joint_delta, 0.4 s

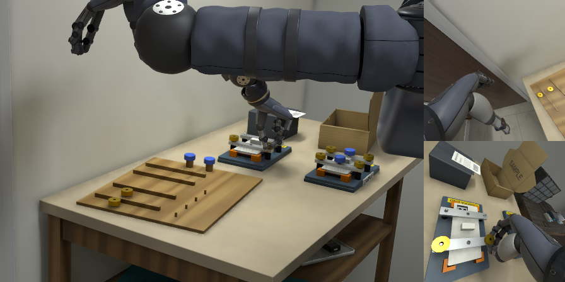R joints 44 63 -59 78 52 -107 144, 424 -556 59, -2 0 -100, -68 -73 1, 10, tips 14 32 123, 22 65 126, 5 47 119, -10 43 56, -22 42 51. L joints 86 13 -67 86 49 -97 62, 611 -3 358, 0 0 -100, -100 0 0, 96, tips 15 12 123, 21 -106 124, 4 -106 125, -13 -107 122, -28 -104 102. Torso joints 750. Base. Camera 73 1142 578, 28 -92 -29, -95 -30 6

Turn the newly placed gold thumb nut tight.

R500500500495498506495529t503487501i500509500m501527505r500499504l500499503 L500498500498500500500500 B500500500
